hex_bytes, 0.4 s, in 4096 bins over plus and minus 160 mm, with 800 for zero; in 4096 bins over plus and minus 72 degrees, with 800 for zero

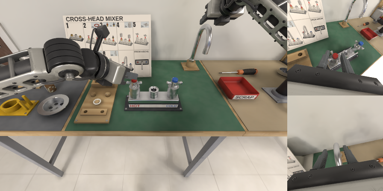R 277 135 593, 0 55 84, 100 0 -1, 50. L -49 240 356, 50 59 63, 78 0 -62, 35. Base. Head -1 44. Camera 398, 0 69 72, 100 0 0

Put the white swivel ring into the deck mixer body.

8008008008008008008B75915E06F285A7EB7BE93D800800800800800
